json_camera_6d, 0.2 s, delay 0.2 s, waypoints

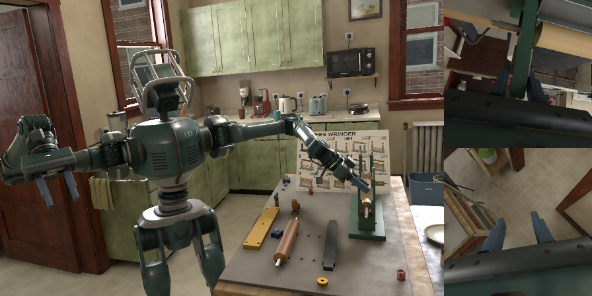R -368 118 821, 48 82 -32, -78 22 -59, 45. L 495 135 1226, 76 64 -12, 36 -26 90, 29. Base. Camera 655, -10 -97 -23
{"right": {"position": [-0.368, 0.118, 0.821], "rotation": [0.413, -0.533, -0.739, -0.775, 0.220, -0.592], "gripper": 0.045}, "left": {"position": [0.495, 0.135, 1.226], "rotation": [-0.539, 0.727, 0.426, 0.357, -0.261, 0.897], "gripper": 0.029}, "base": [0.000, 0.000, 0.000]}

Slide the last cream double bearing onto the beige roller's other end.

{"right": {"position": [-0.368, 0.118, 0.820], "rotation": [0.417, -0.534, -0.736, -0.774, 0.216, -0.595], "gripper": 0.045}, "left": {"position": [0.499, 0.182, 1.237], "rotation": [-0.539, 0.727, 0.427, 0.357, -0.262, 0.897], "gripper": 0.026}, "base": [0.000, 0.000, 0.000]}
